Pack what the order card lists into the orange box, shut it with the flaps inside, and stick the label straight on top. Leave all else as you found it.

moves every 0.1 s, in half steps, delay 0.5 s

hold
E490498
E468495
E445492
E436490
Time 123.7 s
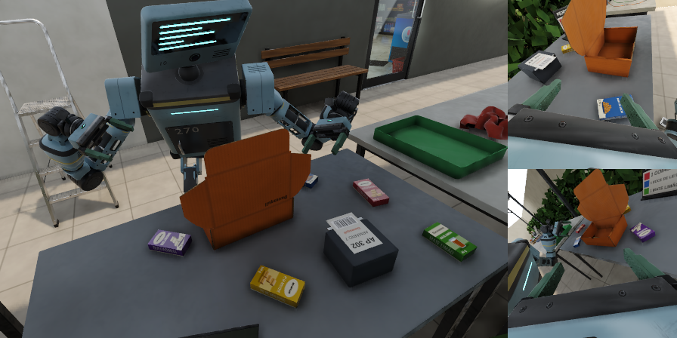C533 R394591436593528477468537413110e325644478 L544610444446545429438536570110e559643534

E450492
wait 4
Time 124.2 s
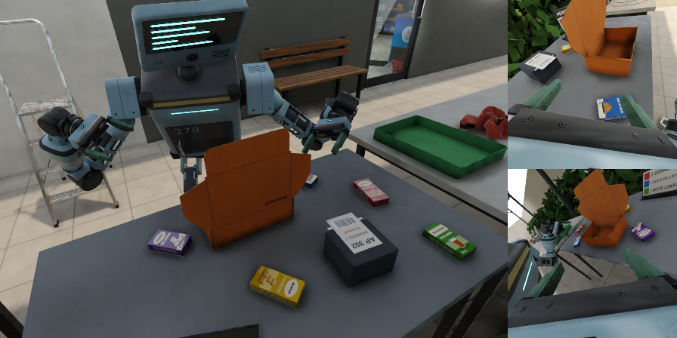C533 R394591436593528477468537413110e325644478 L544610444446545429438536570110e559643534

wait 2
L514482496489492495466
L530460492479482487500
L547436491470472476500
L559422491462464467500
L566416491460462461500
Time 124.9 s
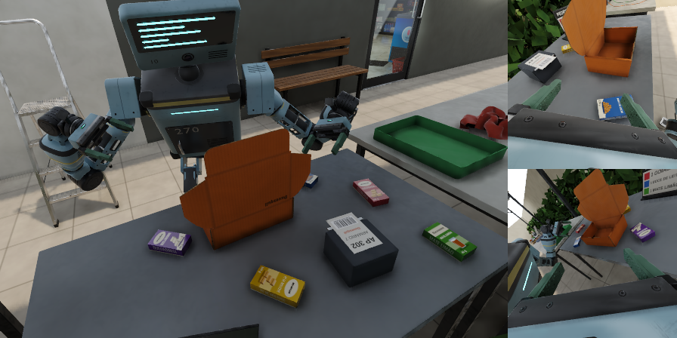C533 R394591436593528477468537413110e325644478 L544610444446545429438536570110e559643534

L567418493461464455500
L564420495463466449500
L562424496466466446500
L560428495469468443500
L556434494472468439500
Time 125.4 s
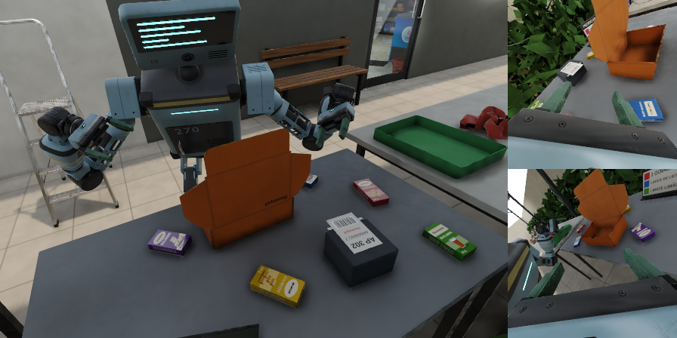C533 R394591436593528477468537413110e325644478 L554598442469535411435560546076e559643534

L550440494476470436500
L546444493478470435500
L541450489479472431500
L535456488482474430500
L527462485482476428500
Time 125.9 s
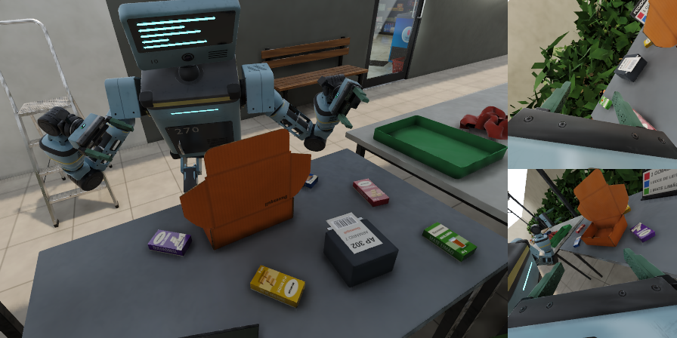C533 R394591436593528477468537413110e325644478 L572576441511506401466594502076e561642531

L520468481485476426500
L513476477485476424500
L508484473488480423500
L501492471488482423500
L495496469488482423500
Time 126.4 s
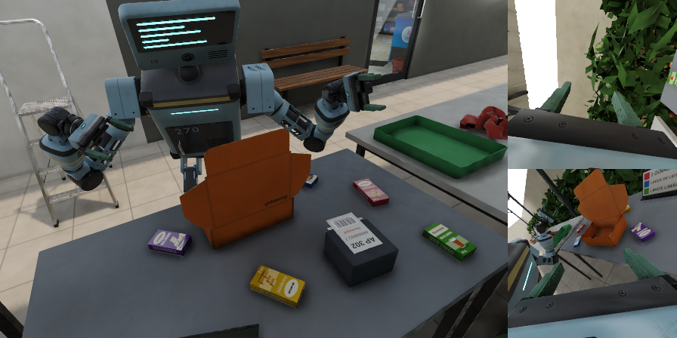C533 R394591436593528477468537413110e325644478 L584561438530471409532593481076e560642530

L490504465490484424500
L484512462492486422500
L481518461492488422500
L479524458494488423500
L476530455496490425500e523458465
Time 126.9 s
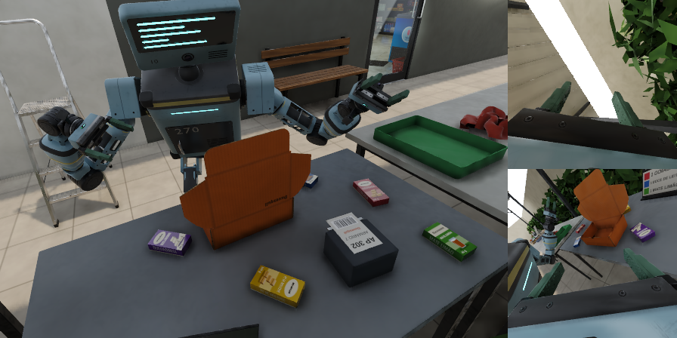C533 R394591436593528477468537413110e325644478 L588555431516442420589544485076e565636534

L474534454496492425500
L474540454498494424500
L475544453498494424500
L475548453500496425500
L475550451502498423500
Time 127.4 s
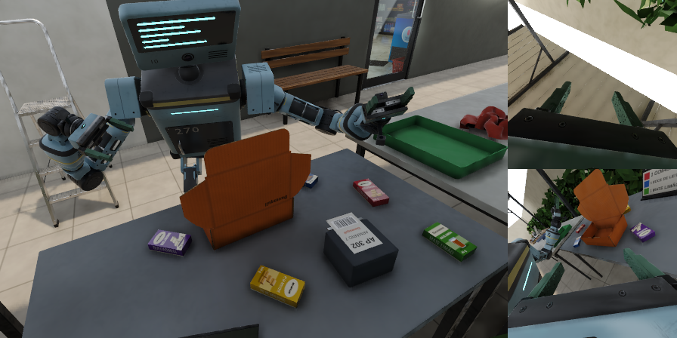C533 R394591436593528477468537413110e325644478 L584559420480437425596471499076e574623531

L479552452504498424500
L481554452506498425500
L485556454510500426500
L489554453513500424500
L492552452514500425500
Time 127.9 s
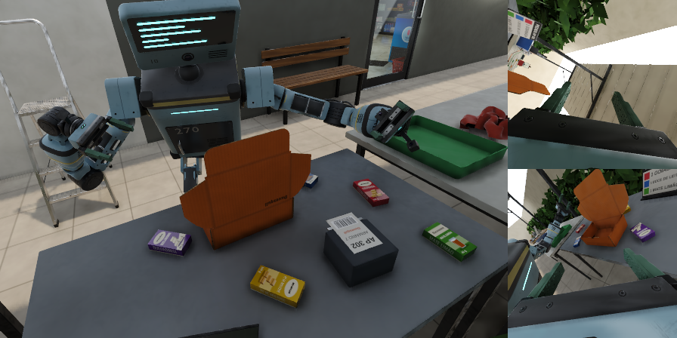C533 R394591436593528477467537413110e325644479 L577570407447463424551414506076e579610519

L497550455517500424500
L503548457521500425500
L508542459525500426500
L512538460529500425500
L516532461533498426500
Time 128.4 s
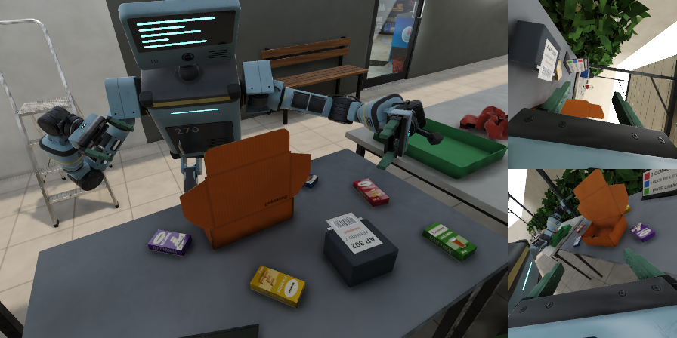C533 R394591436593528477467537413110e325644479 L573585394438513423481402499076e579601505

L520524462538496430500
L521516467541492435500
L518508474535492448500
L513502483526494464500
L509502492514496481500
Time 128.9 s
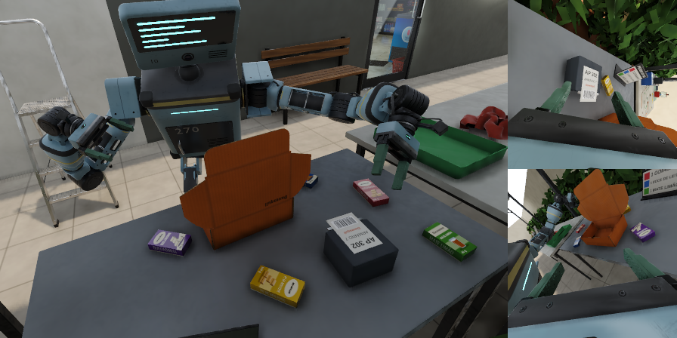C533 R394591436593528477467537413110e325644479 L574597383466565432422441482076e574592488

L503502497504498493500
hold
L498500499
B501500501
B509504508
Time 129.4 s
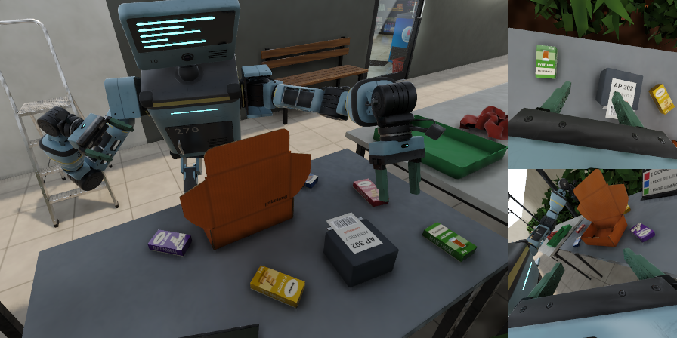C533 R394591436593528477467537413110e325644478 L579601375512590458406496466076e561580468

B523510520
B536515532
B542518538
B540518536
B531514527
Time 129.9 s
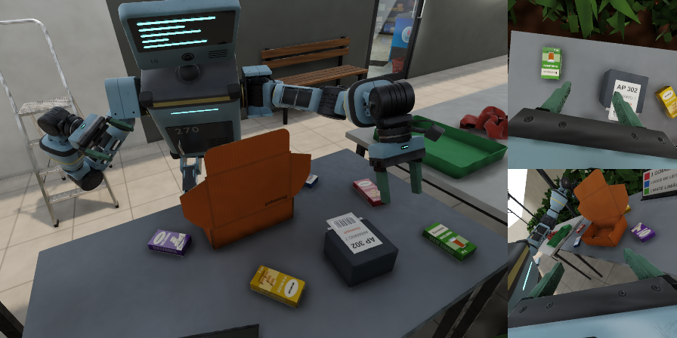C533 R395591436593528478468537413110e325644478 L580601375515591460406500465076e560580467

B515507514
hold
hold
hold
hold
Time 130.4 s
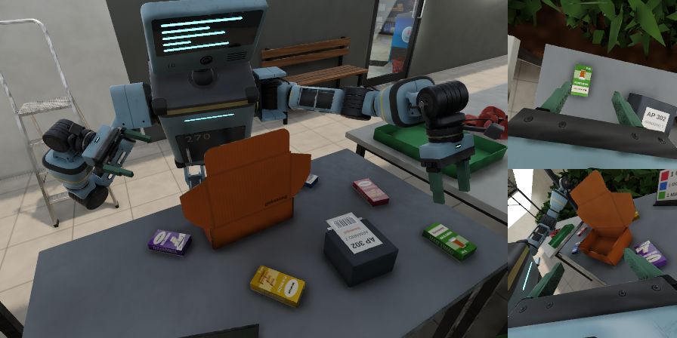C533 R419591413595528489479537410110e343644450 L610602375519591463411500454076e577580465

hold
hold
hold
hold
L499516502
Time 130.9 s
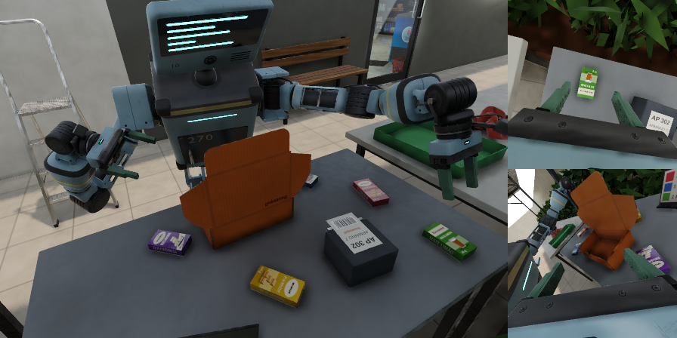C533 R422591412595528490480537409110e347644444 L613601376520591463412500453076e581580465

L497534505
L497556507
L495572506
L497580501
L502576496
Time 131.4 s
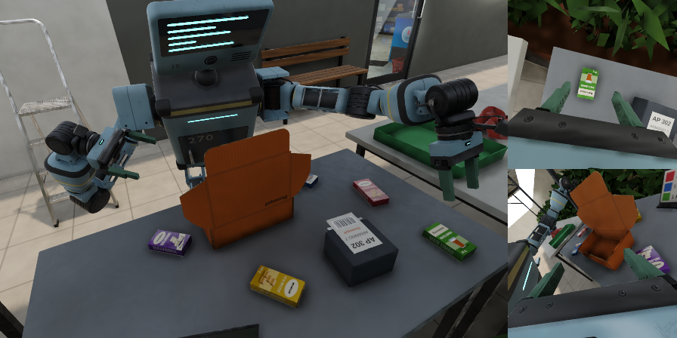C533 R422591412595528490480537409110e347644444 L613601376520591463412500453076e581580465

L503558493
L504536491
L503518495
hold
hold
